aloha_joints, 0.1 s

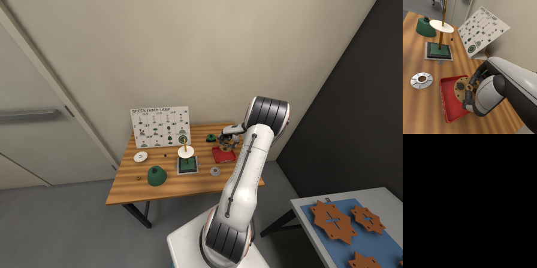R joints 55 36 95 24 76 -130, 481 -346 90, -5 16 -99, 86 51 4, 8, tips 25 46 154, 25 85 156, 9 64 89, -14 61 79, -31 59 72. Torso joints 485. Camera 14 113 797, 64 -36 -68, -49 -87 0
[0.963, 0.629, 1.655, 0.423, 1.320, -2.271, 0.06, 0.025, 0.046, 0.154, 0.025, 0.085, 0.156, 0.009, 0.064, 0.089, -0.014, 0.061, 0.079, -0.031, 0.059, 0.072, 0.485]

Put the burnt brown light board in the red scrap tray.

[0.964, 0.668, 1.663, 0.457, 1.271, -2.301, 0.00, 0.026, 0.056, 0.150, 0.027, 0.076, 0.152, 0.009, 0.064, 0.090, -0.015, 0.060, 0.079, -0.030, 0.059, 0.072, 0.485]
